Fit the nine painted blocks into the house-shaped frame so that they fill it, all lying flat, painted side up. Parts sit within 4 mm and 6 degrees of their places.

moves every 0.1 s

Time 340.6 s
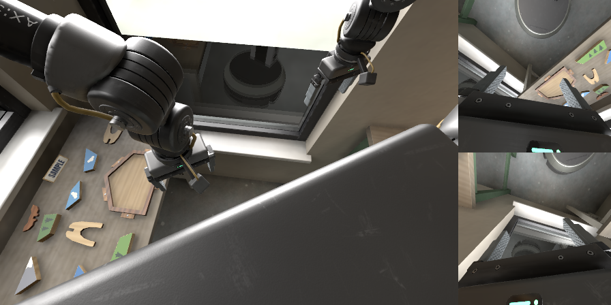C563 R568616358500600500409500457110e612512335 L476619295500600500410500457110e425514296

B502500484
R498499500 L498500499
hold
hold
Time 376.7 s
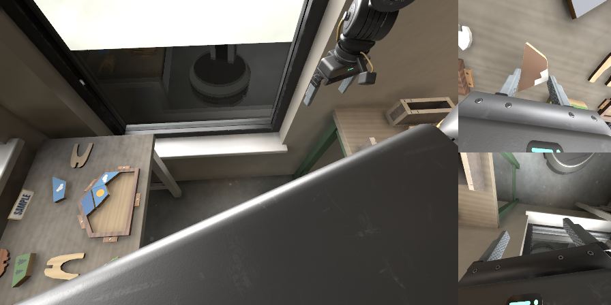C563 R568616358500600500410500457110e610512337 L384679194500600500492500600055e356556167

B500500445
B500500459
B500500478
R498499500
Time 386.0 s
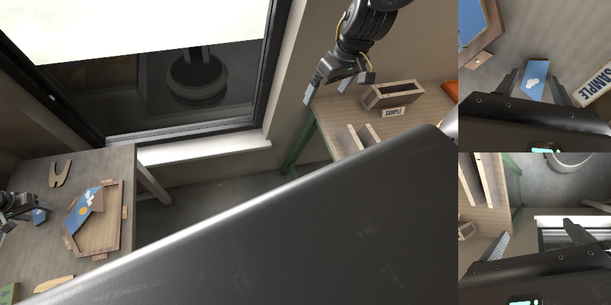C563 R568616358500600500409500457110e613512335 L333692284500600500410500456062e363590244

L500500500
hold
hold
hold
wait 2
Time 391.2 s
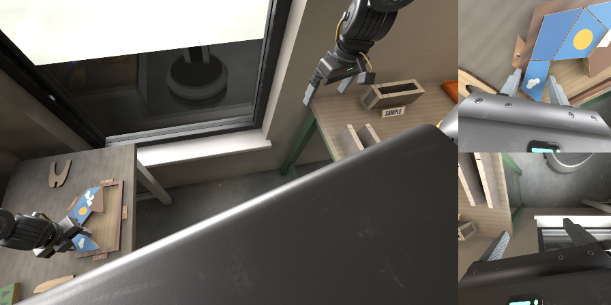C563 R568616358500600500409500457110e613512334 L377691264500600500566500575053e353581223

hold
L501499501
hold
hold
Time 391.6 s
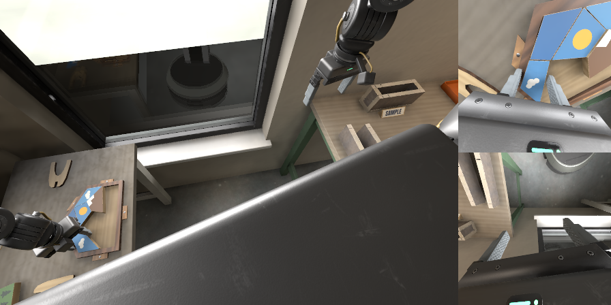C563 R568616358500600500409500457110e613512334 L378691264500600500566500575052e353581223

hold
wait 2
L500488500
L499477498500500500518
L496479490500502500500
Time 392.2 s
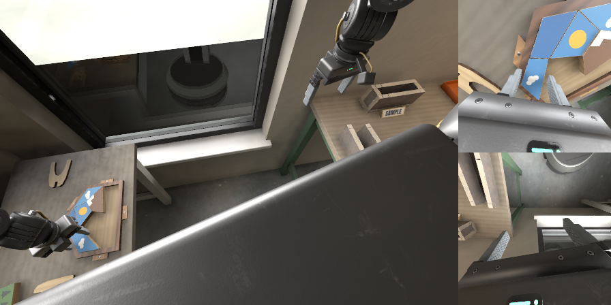C563 R568616358500600500409500457110e613512334 L378688264500600500566500575052e352578222

L493489478500504500500
L487497465500507500500
L482500453500509500500
L479501444500511500500
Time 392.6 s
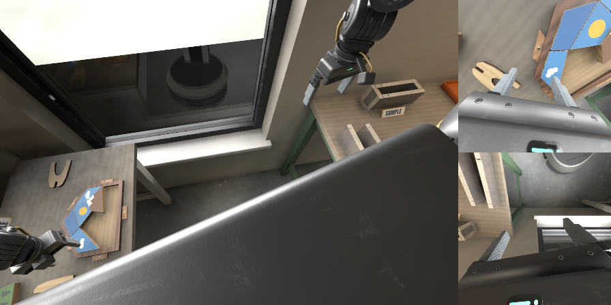C563 R568616358500600500409500457110e613512334 L373683251500600500573500569070e350574209

L478500440500512500500
L478500439500512500500
L478500438500513500500
L478500440500513500500
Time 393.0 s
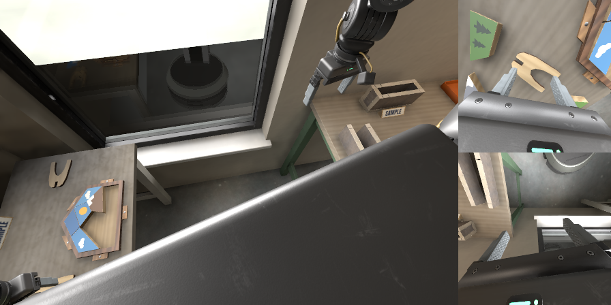C563 R568616358500600500409500457110e613512335 L366684229500600500582500557070e351566188

L478500439500512500500
L478500440500512500500
L478499441500512500500
L480500447500511500500
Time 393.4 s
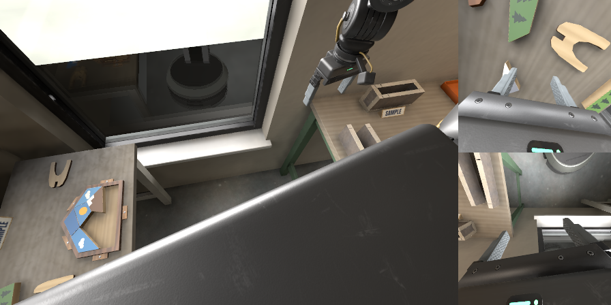C563 R568616358500600500409500457110e613512335 L356684201500600500592500539070e354557174

L483501455500509500500
L488501469500507500500
L493501480500504500500
L497503491500502500500
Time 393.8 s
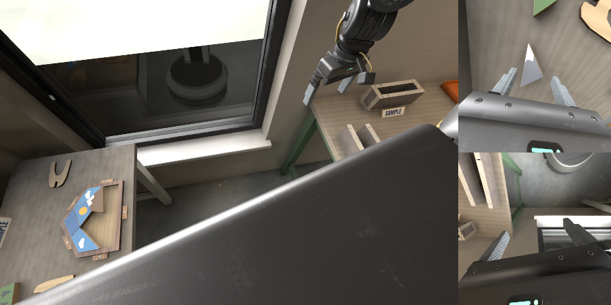C563 R568616358500600500409500457110e613512335 L351684186500600500595500530070e356554170

L499505497
L500504500
L500502500
hold
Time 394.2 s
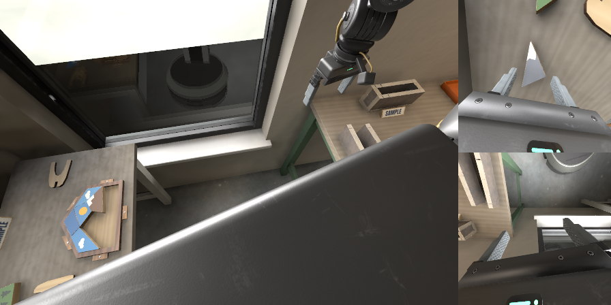C563 R568616358500600500409500457110e613512334 L351686185500600500596500529070e356555171

hold
hold
L502505499
L503510498
L503512498
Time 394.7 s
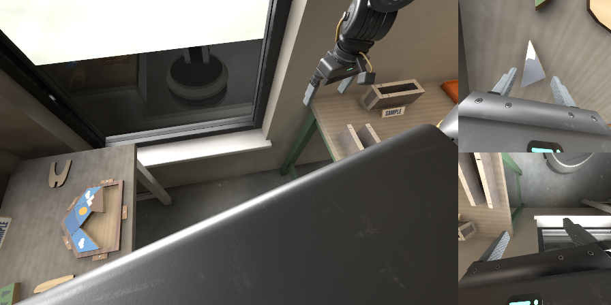C563 R568616358500600500409500457110e613512335 L352688185500600500596500529070e355556172

L501510499
L500507499
L500504500
hold
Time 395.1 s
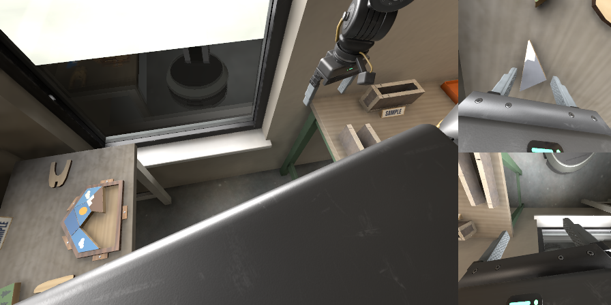C563 R568616358500600500409500457110e613512335 L352691185500600500596500529070e355559173

hold
L500500500500499500469
hold
hold
hold
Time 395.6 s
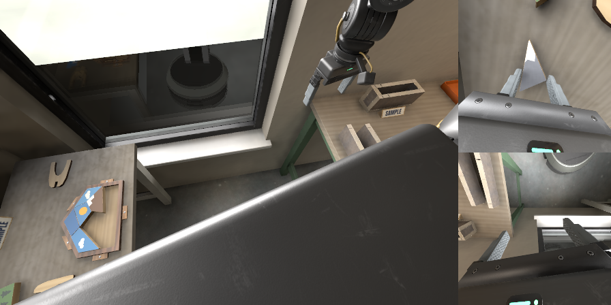C563 R568616358500600500409500457110e613512335 L352691185500600500595500530048e355559173

hold
hold
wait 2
L500487499
L501475501
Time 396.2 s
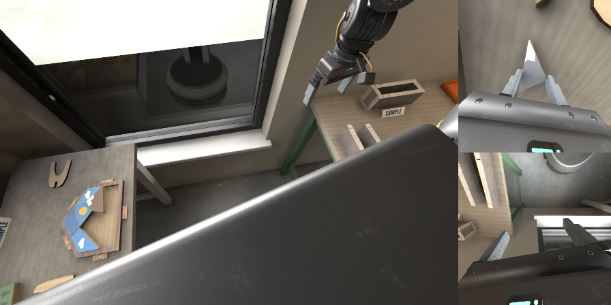C563 R568616358500600500409500457110e613512334 L352688184500600500595500530048e355558172

L505471509500498500500
L510477520500496500500
L516486533500493500500
L521495544500491500500
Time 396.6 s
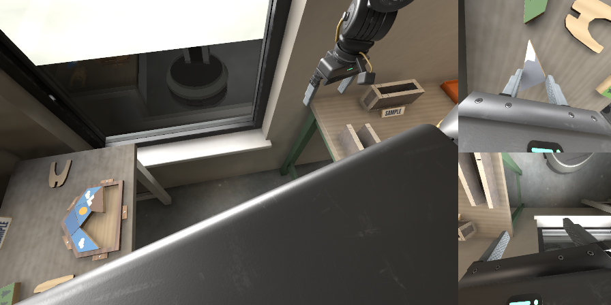C563 R568616358500600500409500457110e613512335 L355680192500600500594500535048e356552169

L525500551500489500500
L526500555500488500500
L527500556500487500500e491523532
L528500557500487500500e490522539
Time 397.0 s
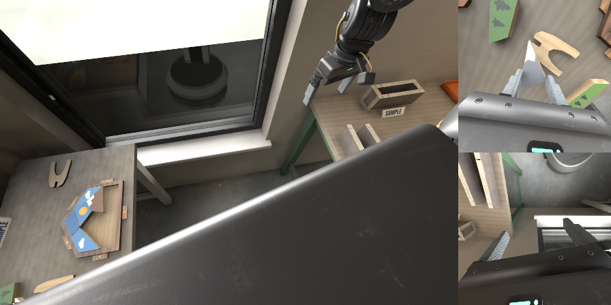C563 R568616358500600500409500457110e613512335 L367680217500600500585500552048e353560178

L528500558500488500500e491523546
L528500556500488499500e494523549
L528500556500487499500
L528500556500487500500
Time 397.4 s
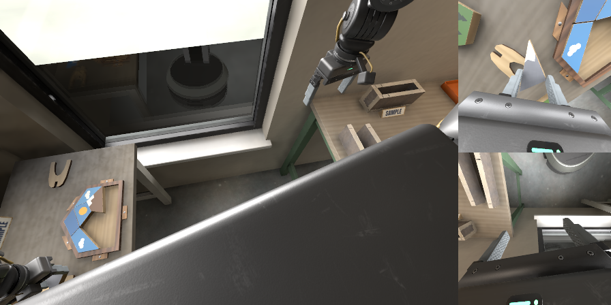C563 R568616358500600500409500457110e613512334 L378679240500600500575499567048e350569198

L528500556499487500500
L528500556500488500500
L525502549500489500500
L520504542500491500500
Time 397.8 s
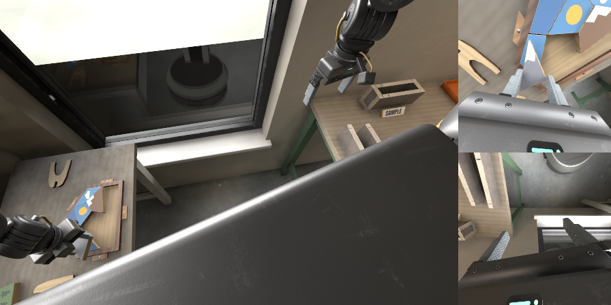C563 R568616358500600500409500457110e613512334 L388680262500600500563500578048e352577221

L514506529500493500500
L510506518500495500500
L505506507
L501506502
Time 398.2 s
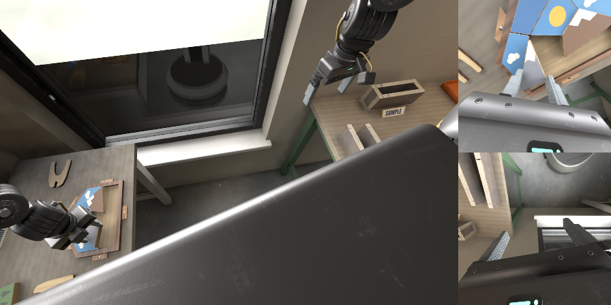C563 R568616358500600500409500457110e613512334 L391682269500600500558500581048e355581231

L500504500
L500502500
hold
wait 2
L499502500
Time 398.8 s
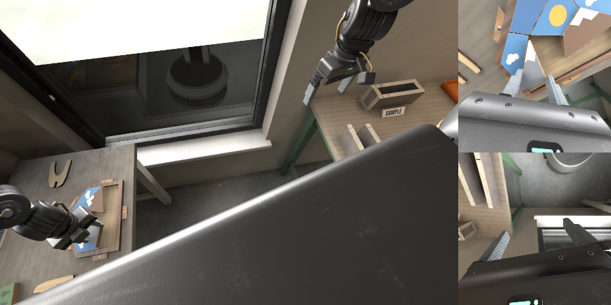C563 R568616358500600500409500457110e613512334 L391683269500600500558500581048e355582231

L499505500
L499509500e501502501
L500510500e502503502
L499509499e502503501
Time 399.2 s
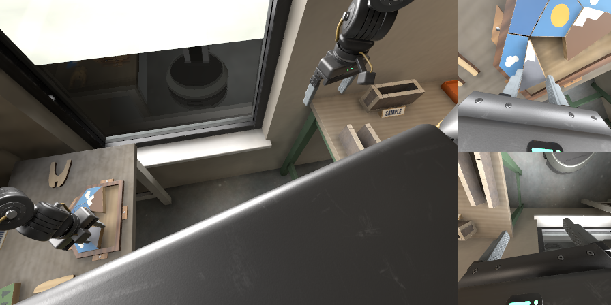C563 R568616358500600500409500457110e613512335 L390687269500600500558500581048e356583232

L499508498
L499505498
L500503499
hold
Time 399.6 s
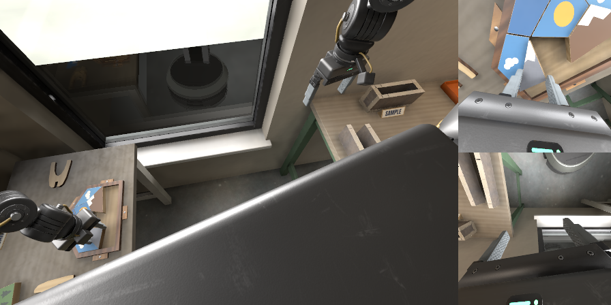C563 R568616358500600500409500457110e613512335 L390689269500600500558500581048e356584231

hold
hold
L500500500500500500510
L500500500500500500509
hold
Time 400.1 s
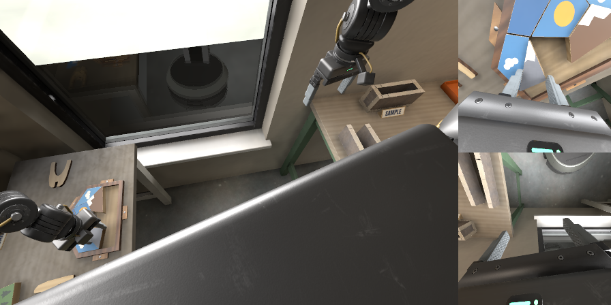C563 R568616358500600500409500457110e613512335 L390690269500600500558500581055e356584231

hold
hold
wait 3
L500489500
L500479500
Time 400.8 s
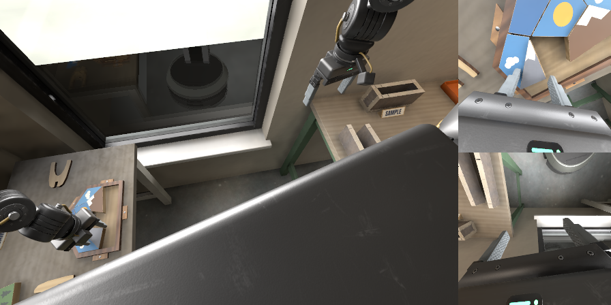C563 R568616358500600500409500457110e613512335 L390687269500600500558500581057e356583231

L499482500
hold
L500500499500500500500
hold
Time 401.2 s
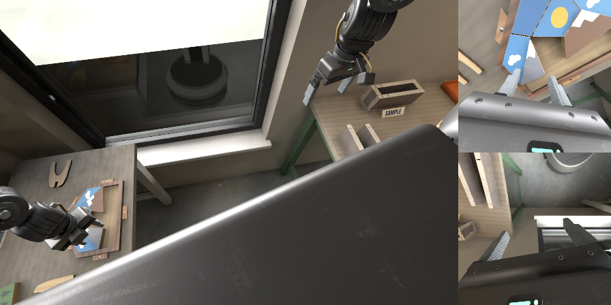C563 R568616358500600500409500457110e613512335 L390684269500600500558500581057e355581231

L500500500 B499500500
B493500500
B480500501
B465500502
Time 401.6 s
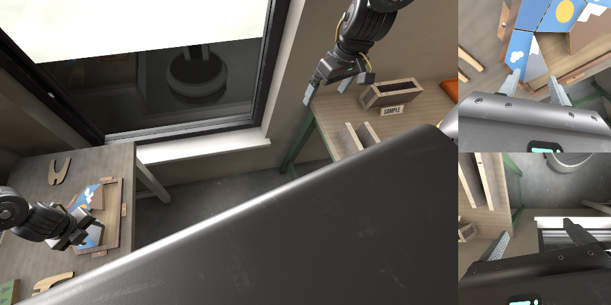C563 R568617357500600499409500458110e613512334 L391684268500600499558500581057e355581230

B453500503
B444500504
B439500504
B437500504
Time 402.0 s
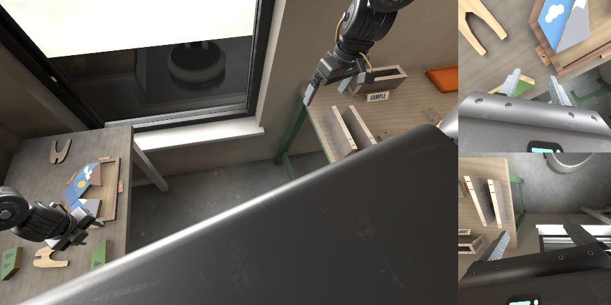C563 R568616358500600500409500457110e611512338 L390684269500600500558500581057e353581234

B440500504
B445500504
B456500503
B467500502
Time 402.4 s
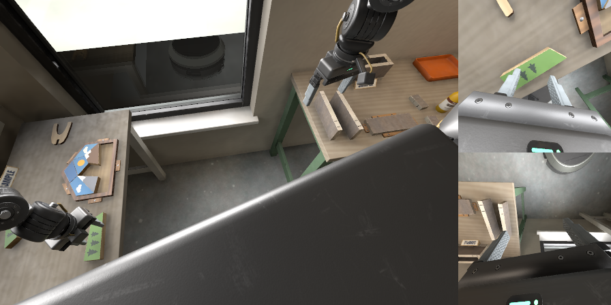C562 R568616358500600500409500457110e612512337 L390683269500600501558500581057e353581234

B482500502
B495500505
B500500515
B500500530
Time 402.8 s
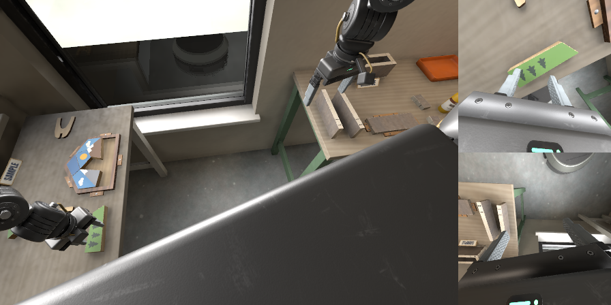C563 R568617358500600500409500457110e614512332 L390684268500600500558500581057e355581231

R498499500 L499500498 B499500547
B499500560
R498498498 B498500568
L499501499 B498500571
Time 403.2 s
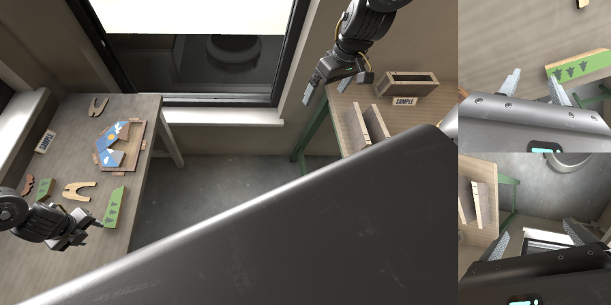C563 R568616359500600500409500457110e616512333 L390684269500600500558500581057e355581235

B498500570
B499500564
B499500554
L501499500 B499500541
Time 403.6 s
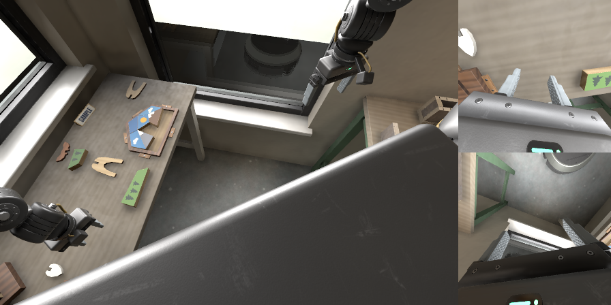C563 R568616358500600500409500457110e613512335 L390684268500600500558500581057e355581230

R501500499 B499500525
hold
R503501500 L502500502
hold
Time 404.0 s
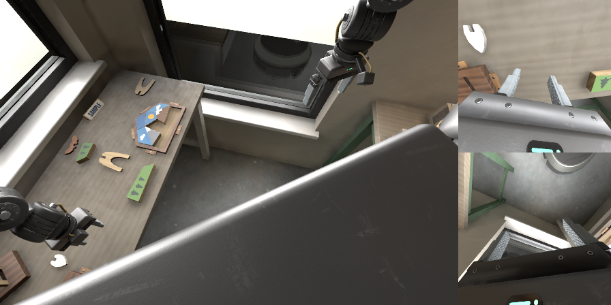C563 R568616358500600500409500457110e613512335 L390684269500600500558500581057e355581230

hold
hold
hold
L499500500
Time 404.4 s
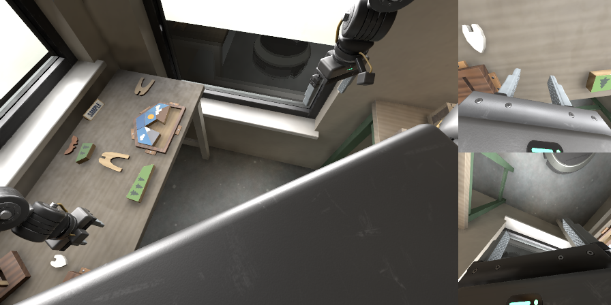C563 R568616358500600500410500457110e613512335 L390684269500600500558500581057e355581231

hold
hold
hold
L498500489500496500540
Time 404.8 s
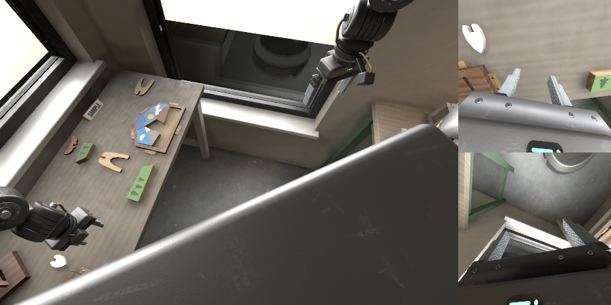C563 R568616358500600500409500457110e613512335 L390684269500600500558500581057e355581230

L495500476500492500540
L491500460500487500540
L488500449500482500540
L484500441500479500528
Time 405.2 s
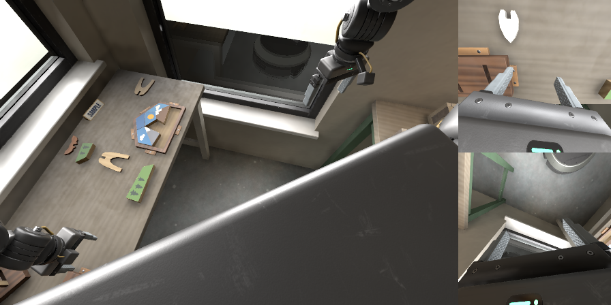C563 R568616358500600500409500457110e613512335 L387684251500600500540500592092e352579217

L479500437500477500500
L471500438500476500500
L466500441500477500500
L459499445500478500500
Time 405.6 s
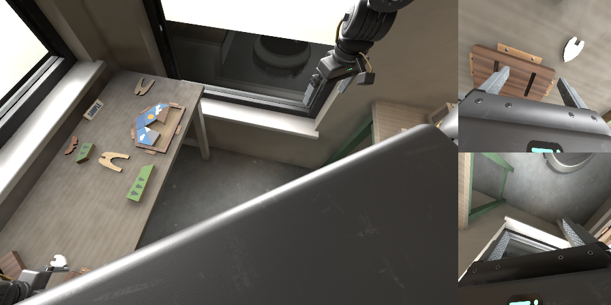C563 R568616358500600500409500457110e613512335 L375684226500600500507500600098e351570192

L456499449500480500500
L451500451500481500500
L451500453500483500500
L449500453500483500500
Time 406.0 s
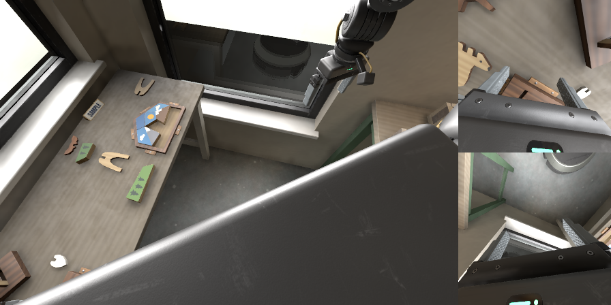C563 R568616358500600500409500457110e613512335 L356684205500600500481500598098e353560177

L448500455500484500500
L445500456500485500500
L444500460500485500500
L441501467500486500500
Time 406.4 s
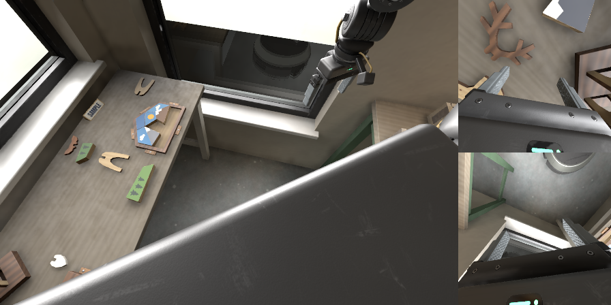C563 R568616358500600500409500457110e613512335 L333684187501600500459500591098e354556173

L439502477500487500500
L442501491500490501500
L451501503500492501500e495522524
L466501509
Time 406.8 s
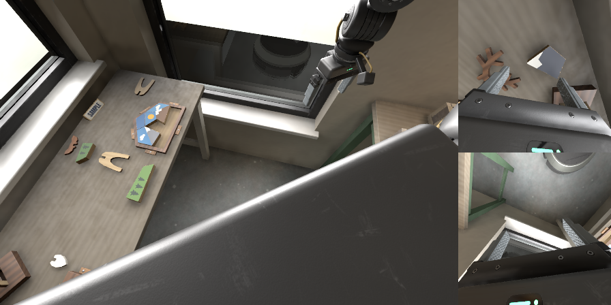C563 R568616358500600500409500457110e613512335 L312684184501600501447500585098e353564180

L478500510500498501500
L490502504
L497504502
L500504500
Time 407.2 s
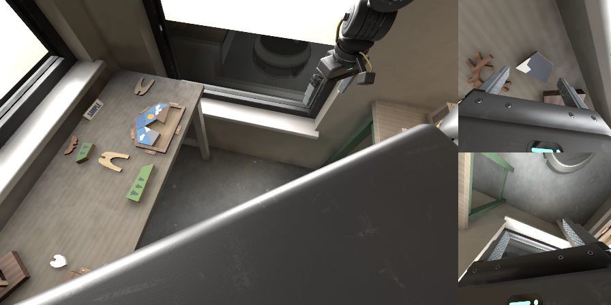C563 R568616358500600500409500457110e613512334 L307685185500600501447499584098e352568184

hold
hold
hold
hold
L500505499
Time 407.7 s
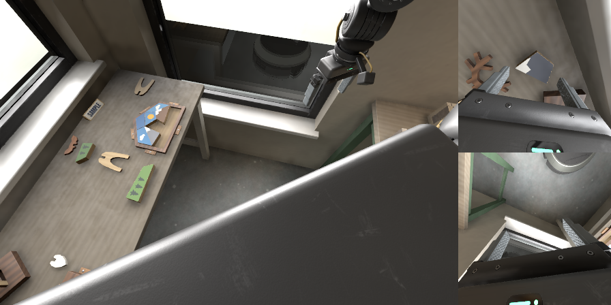C563 R568616358500600500409500457110e613512335 L307686185500600501447499585098e352568185

L501511498
L501513498
L501511498499499500500
L500507500
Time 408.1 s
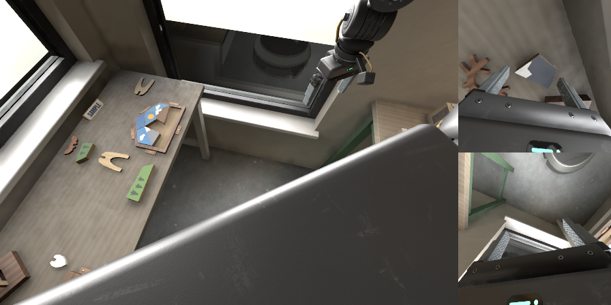C563 R568616358500600500409500457110e613512335 L308691185500600500446500584098e353573187

L500504500
hold
hold
hold
L500500500500500500469
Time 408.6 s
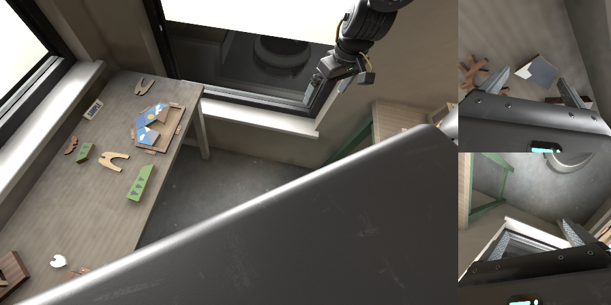C563 R568616358500600500409500457110e613512335 L308691185500600500446500584098e353574187

hold
hold
hold
hold
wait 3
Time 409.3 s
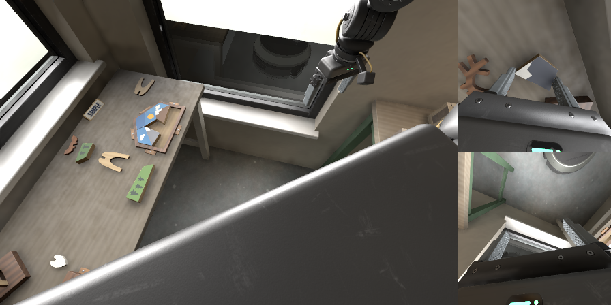C563 R568616358500600500409500457110e613512335 L308691185500600500446500584077e353574187

L500487500
L502476499
L510478496500499500500
L523490494500498499500
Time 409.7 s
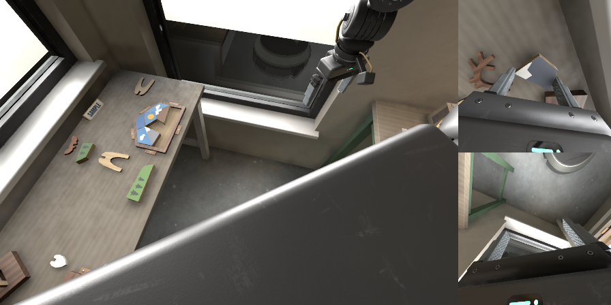C563 R568616358500600500409500457110e613512335 L309685184500600500446500584077e353566183

L539494495501496500500
L551493499501496500500
L560492511500497500500
L562492525
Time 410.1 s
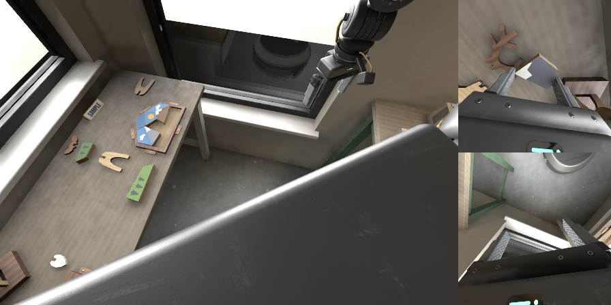C563 R568616358500600500409500457110e613512335 L328682185499600500442500581077e355556173

L559494539500501499500
L553496545500503499500
L550498549500505499500
L549499550500505499500
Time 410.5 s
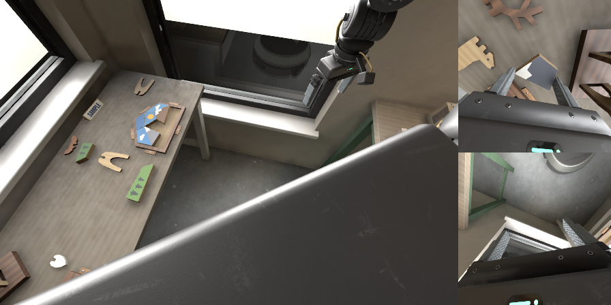C563 R568616358500600500409500457110e613512334 L350680203499600500444500583077e354555173

L549499551500504499500
L547499553
L541500557500501500500e493527542
L533500562e494528550
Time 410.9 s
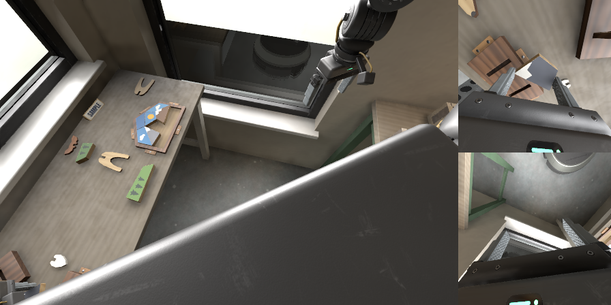C563 R568616358500600500409500457110e613512335 L369680225500600500447500585077e351565186

L523500566e496525556
L516501568e499523558
L508500567500499500500e503519558
L504500563e505514554
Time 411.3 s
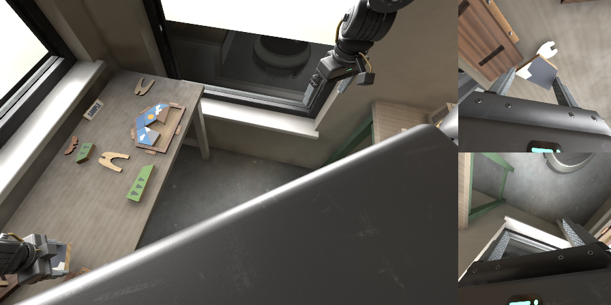C563 R568616358500600500409500457110e613512335 L375680253500600500447500585077e350575209

L501499551500499500500
L499499540
L499500522
hold
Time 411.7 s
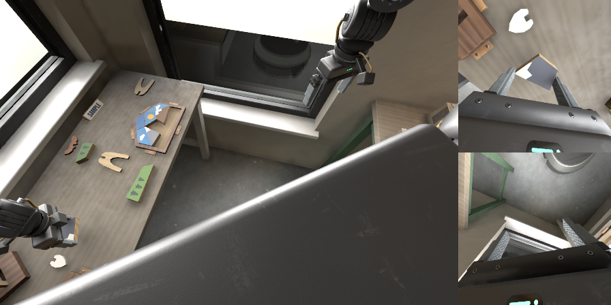C563 R568616358500600500409500457110e613512334 L375680270500600500446500584077e352578223

hold
hold
hold
hold
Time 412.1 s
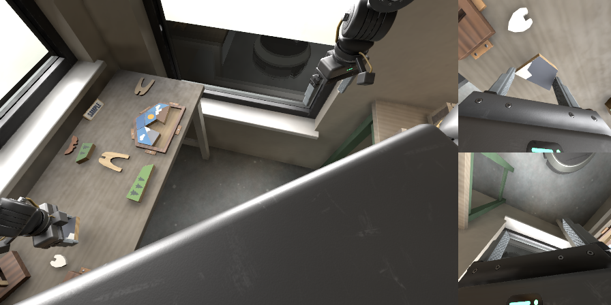C563 R568616358500600500409500457110e613512335 L375680270500600500447500584077e352578224

B508500497
B521500491
B536499484
B548499479
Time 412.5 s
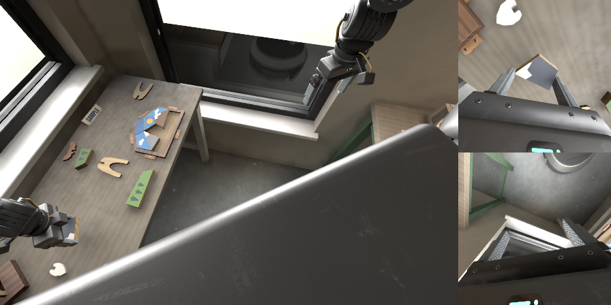C562 R568616359500600501410500457110e612512338 L374680271500600501446499584077e351578229

L499501505 B557499476
B560499475
R501500499 B561498474
B556499476
